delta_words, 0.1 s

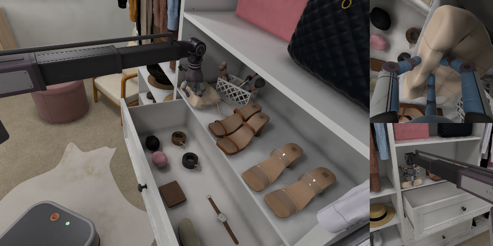R 110 614 951, 10 99 4, 93 -10 36, 44, tips 0 -32 147, 25 14 147, -25 15 147. Camera 917, 7 65 76, 99 -10 0

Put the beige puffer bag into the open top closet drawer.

R right 0 close 10t500506500i495497500m505497500
